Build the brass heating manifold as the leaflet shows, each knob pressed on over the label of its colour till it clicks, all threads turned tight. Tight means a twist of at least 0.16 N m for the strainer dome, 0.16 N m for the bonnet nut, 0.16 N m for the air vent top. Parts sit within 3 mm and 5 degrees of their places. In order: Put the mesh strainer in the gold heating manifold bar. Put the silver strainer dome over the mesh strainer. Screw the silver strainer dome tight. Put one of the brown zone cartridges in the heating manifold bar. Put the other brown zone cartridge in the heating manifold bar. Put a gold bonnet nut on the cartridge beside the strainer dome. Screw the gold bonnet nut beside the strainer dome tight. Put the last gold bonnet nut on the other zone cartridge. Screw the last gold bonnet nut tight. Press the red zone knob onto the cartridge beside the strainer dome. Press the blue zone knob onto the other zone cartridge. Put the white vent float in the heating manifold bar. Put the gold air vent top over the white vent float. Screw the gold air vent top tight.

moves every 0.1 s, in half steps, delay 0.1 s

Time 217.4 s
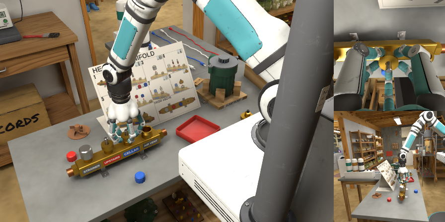C535 R459664451500600500591500459043t500471645i527493645m516523645r481524646l472489646e507519414

R503494499500426500500l499500500
R503496499498402499500t500499501i502499501m501501501r500500501l499500501
R503496499500394500500i502498501r501501501
R503498499500394500500t500499501m501501501l499501501
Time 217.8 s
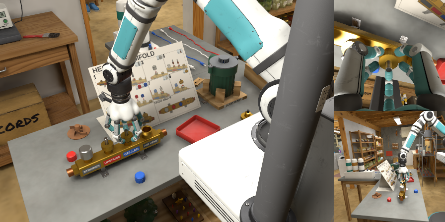C535 R459664451500600500599500514046t500469646i529492646m518525646r480525646l470489646e508519414

R503498499500394500500
R502498501500394500500
R502498501500394500500
R503498499500394500500
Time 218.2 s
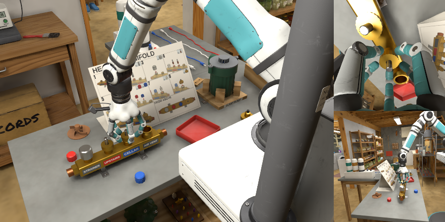C535 R459664451500600501559500580048t500468647i530490646m518526646r481526647l469490647e508519414

R503498499500394500500
R503496499500394500500
R503498499501394498500
R503498499501394498500
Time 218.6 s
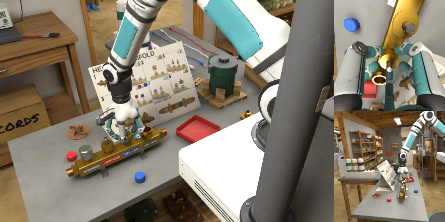C535 R459664451500600501484499599048t500468647i530490646m518526646r481526647l469490647e508519414

R502498501500394500500
R502498501500394500500
R503498499500394500500
R503498499500394500500
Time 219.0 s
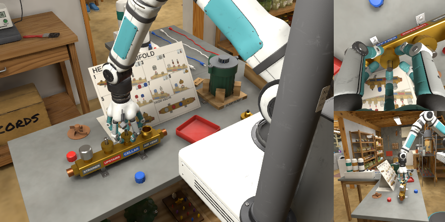C535 R459664451500600501419499558048t500468647i530490646m518526646r481526647l469490647e508519414

R503498499500394500500
R503498499501394498500
R503498499501394498500
R503498499500394500500
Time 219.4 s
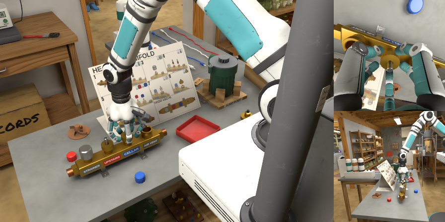C535 R459664451500600501401500483048t500468647i530490646m518526646r481526647l469490647e508519414

R503498499500394500500
R503498499500394500500
R503498499500394500500
R502498501500394500500
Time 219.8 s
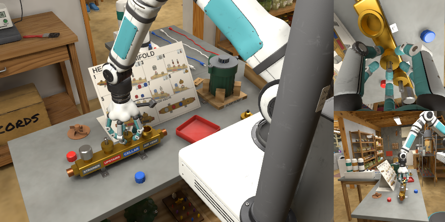C535 R459664451500600500443500418048t500468647i530490646m518526646r481526647l469490647e508519414

R502498501500394500500
R503498499500394500500
R504498500500394500500t500503500i498501500m499498500r502497500l504501500
R503498499502394501500t500505500i496501500m498496500r503496500l505502500
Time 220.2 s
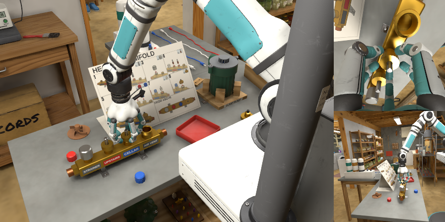C535 R459664451500600500519500402048t500468647i530490646m518526646r481526647l469490647e508519414

R503500499502410501500t500505500r503496500l506502500
R503500499500452500500t500505500i496501500m497496500r503496500l506502500
Rt500505500i496502500m497496500r500500499l501500499
Rt500500499i496502500m499500500r500500499
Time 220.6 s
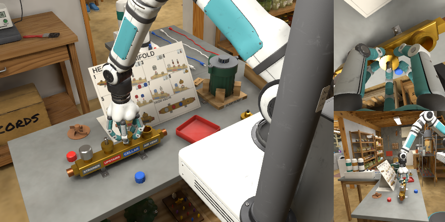C535 R459664451500600500564501423039t500473647i526491647m516522647r483523647l474491648e507519414

R504498500500518500500t500504498i496501498m497495498r505494497l508503497
R503498499500558500500t500515492i482506490m488483489r515481489l523508489
R503498499500590500500t500523488i473509483m482475482r520473482l532510481
R503498499500602500500t500524486i470510480m479474479r520471479l534510478
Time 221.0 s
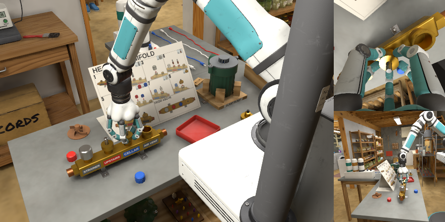C535 R459664451500600500540500408037t500475646i524492646m516520646r485522646l475492647e507519414

R504498500500604500500t500526485i467510477m477473476r520469476l536511475
R504496500502606501500t500528483i465511474m475471473r522467473l539511472
R503496499502606501500
R502496501499604502500m475471473r522466473
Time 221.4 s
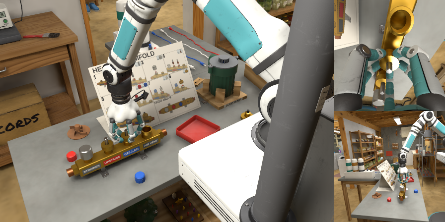C535 R459664451500600501464501407035t500476646i523493646m516520646r485522646l476492646e507519414

R502496501499604502500
R502496501500604500500
R502496501500604500500
R502496501499604502500
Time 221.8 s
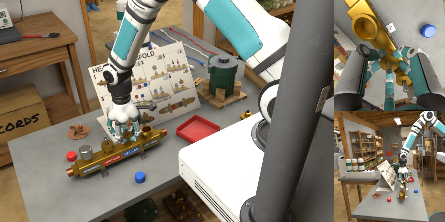C535 R459664451500600501409500458035t500476646i524493646m516520646r485522646l476492646e507519414

R502496501499604502500
R503496503500604500500
R503496503500606500500m474471473l538512472
R503496503501606503500
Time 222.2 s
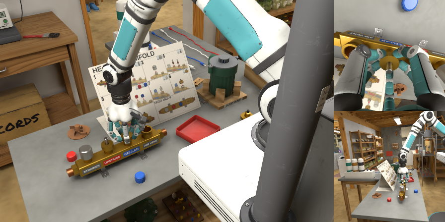C535 R459664450500600500406500534035t500476646i524493646m516520646r485522646l476492646e507519414

R503496503501604503500
R503496503499604502500
R503496503500604500500
R504496502500604500500i464510474m473472473r521467473
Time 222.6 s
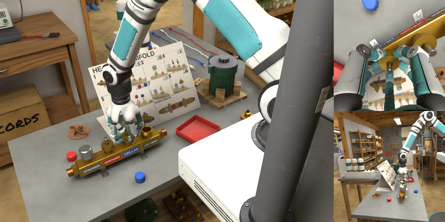C535 R458664450500600500457500590035t500476646i524493646m516520646r485521646l476492646e507520414

R505496502501604503500
R505496502501606503500
R505496502500606500500
R505496502500604500500
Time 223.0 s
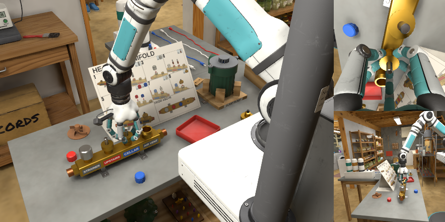C535 R458665451500600500533500594035t500475646i524493646m516520646r485521646l476492646e507520414

R505496502502604501500
R506496501502604501500
R506496501500604500500
R506496501500606500500
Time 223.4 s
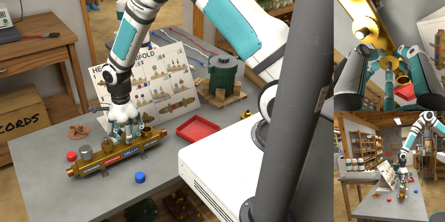C535 R458665451500600500590500544035t500475646i523493646m515520646r484521646l476491646e507520414

R506496501502606501500i464508474m473472473l538514472
R506496501502604501500
R504496500500588500500
R504496500500548500500
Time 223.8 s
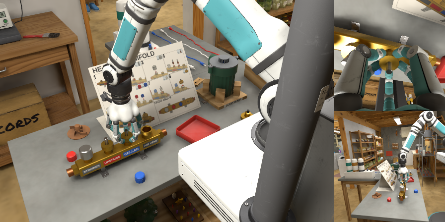C535 R458665451499600501595501469035t500475646i523493645m515520646r484521646l475492647e507519414

hold
R504496500501502498500
hold
hold
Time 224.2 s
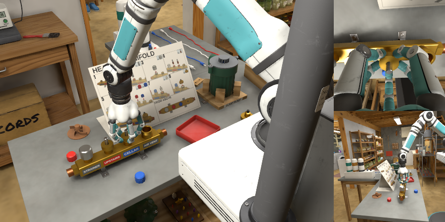C535 R458665451500600500590500456035t500476646i523493645m515520646r483521646l475492647e507520414

R504496500500498500500t500518491i477505487m483481486r515479486l525509486
R505496498500496500500t500503498i496501498m497497498r503496498l505502498
Rt500499500i501500500m500501500r500500501l500500501
Rr500501500l500501500
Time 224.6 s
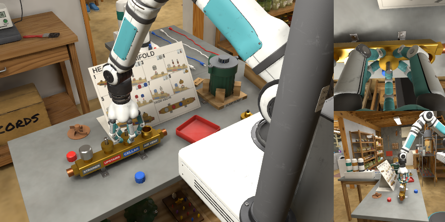C535 R459664451500600500590501457038t500473646i525493646m515521646r482522647l474491647e507519414

R503498499500496500500t500500499m500501500l500501500
Rt500500499i500500499r500501499l500501499
R503498499500496500500t500497499i503499499m502503499r498503499l497500498
R503498499500490500500i504498499m503503499r498504499
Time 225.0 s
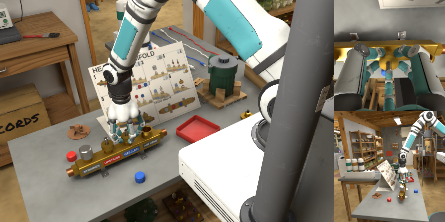C535 R459664451500600500591500460041t500472646i526493646m516523646r482523647l472490647e507519414

R503496499500454500500t500497500m502503500r498503500l497499499
R503496499500416500500i502499500r500501500
R503496499502398501500i501499502m501501501
R503496499502394501500i501499501
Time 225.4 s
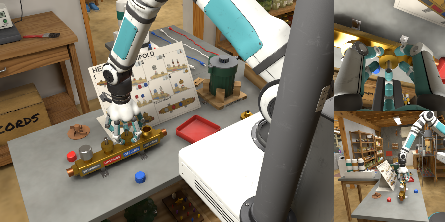C535 R459664451500600501599500510047t500469646i529491645m518526646r480526646l469490646e507519414

R502496501501394498500t500499501
R502498501501394498500
R503498499500394500500
R503498499500394500500
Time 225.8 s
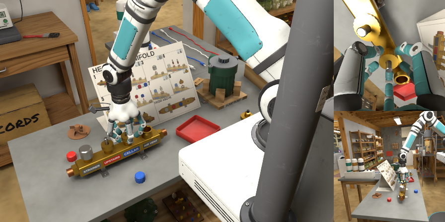C535 R459664451500600501562499578048t500468647i530490646m519526646r481526646l469490646e507519414

R503498499500394500500
R503498499500394500500
R504498500500394500500
R502498501501394498500
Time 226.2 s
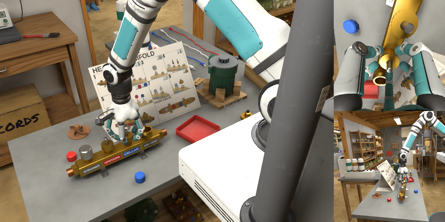C535 R459664451499600501488499599048t500468647i530490646m519526646r481525646l469490646e508519414

R502498501501394498500
R503498499500394500500
R503498499500394500500
R503498499500394500500
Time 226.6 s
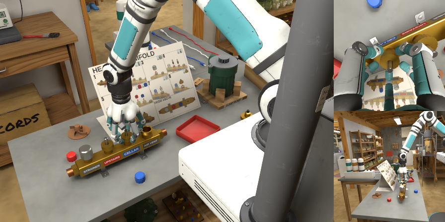C535 R459664451500600501421499561048t500468647i530490646m519526646r481525646l469490646e508519414

R503498499501394498500
R503498499501394498500
R503498499500394500500
R503498499500394500500
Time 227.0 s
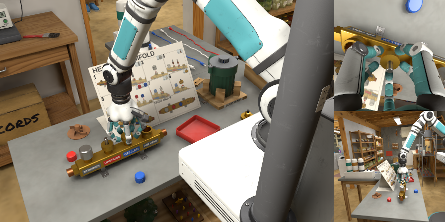C535 R459664451500600501401500486048t500468647i530490646m519526646r481526646l469490646e507519414

R502498501500394500500
R502498501501394498500
R503498499501394498500
R503498499500394500500
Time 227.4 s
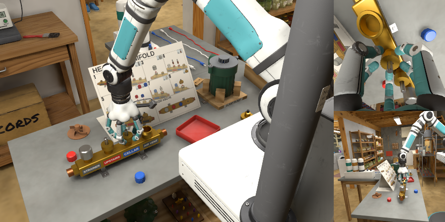C535 R459664451500600501440501420048t500468647i530490646m519526646r481526646l469490646e507519414

R503498499500394500500
R504498500500394500500
R503498499500394500500t500501500r500501500
R503498499500394500500t500505500i497501500m498497500r502498500l503501500
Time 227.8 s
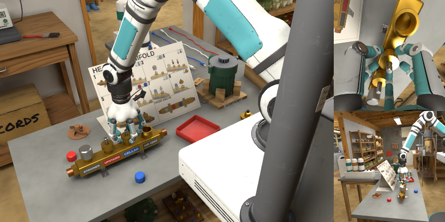C535 R459664451500600500515500401048t500468647i530490646m519526646r481526646l469490646e507519414

R503500499500394500500t500505500m497496500r503497500l504502500
R503500499500422500500t500505500i496501500
R503498499500466500500t500505500i496501500m497496500r503497500l504502500
R503498499t500500499m497496500r501499500l504501500
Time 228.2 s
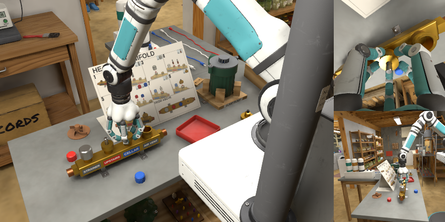C535 R459664451500600500564500423040t500473647i526491646m516523647r483523646l472491647e507519414

R503498499500502500500t500500499i496501500m500500499r500501500l499500500
R504498500500530500500i496502500m500500499l499500500
R503498499502570501500t500510497i492503496m493491495r506492496l511504495
R503500499502596501500t500519491i479508487m484479487r515479487l525508486
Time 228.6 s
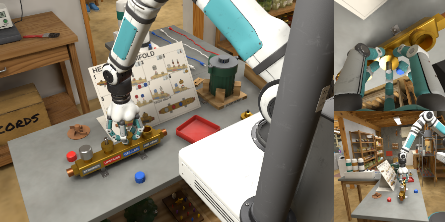C535 R459664451500600501544501410039t500473646i524492647m516522646r483524646l472491647e507519414

R503498499499604502500t500527485i468511477m478470477r521469477l537511476
R503498499499604502500t500529482i466512474m477468472r522467473l538512472
R502496501499604502500i467512475m477469473r520467474l538512473
R500496500500604500500i468512476
